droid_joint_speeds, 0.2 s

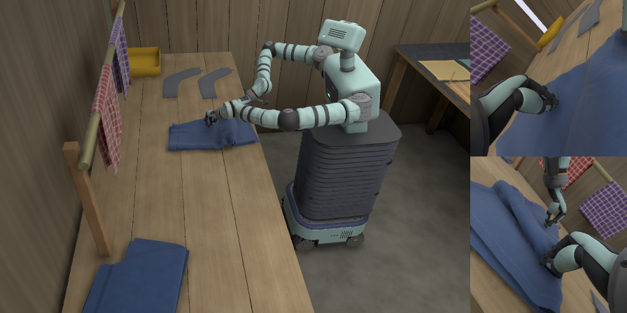R joints 81 61 -78 120 40 -71 104, 567 -106 823, 30 9 -95, 92 26 31, 0, tips 11 41 102, 17 35 103, 4 40 106. L joints 98 32 -86 61 94 -33 20, 700 -27 832, 14 -14 -98, -71 67 -20, 0, tips 11 -41 103, 21 -40 104, 2 -43 106. Torso joints 150. Base. Camera 808 1422 1893, -12 -75 -66, -99 13 4

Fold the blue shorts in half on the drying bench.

[-0.02, -0.05, 0.00, -0.05, -0.03, 0.01, 0.00, 1.00, 0.006, 0.005, 0.001, 0.000, 0.000, 0.000, 0.000, 0.000, 0.000, -0.05, -0.05, 0.00, -0.06, -0.03, 0.04, -0.04, 1.00, 0.000, 0.000, 0.000, 0.000, 0.000, 0.000, 0.000, 0.000, 0.000, 0.000, 0.000, 0.000, 0.00]
